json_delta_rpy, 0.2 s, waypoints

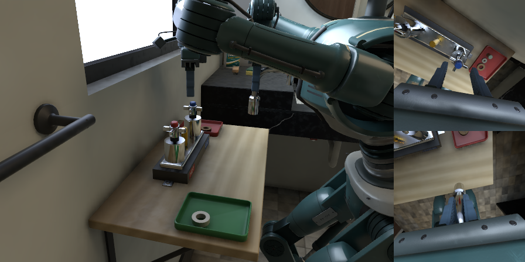R 275 -101 185, 0 0 -100, 1 -100 0, 18. L 453 -24 179, -1 0 -100, 29 -96 0, 49. Base. Camera 229 762 392, 23 -89 -38, -97 -26 1

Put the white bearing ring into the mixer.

{"right": {"position": {"x": -0.1, "y": 0.2, "z": 0.5}, "grip": 0.00}, "left": {"position": {"x": -2.0, "y": 44.9, "z": -1.0}, "rotation": {"roll": 0.5, "pitch": 0.0, "yaw": 6.0}}, "base": {"forward": 0.2, "left": 0.0, "turn_left": 0.0}}
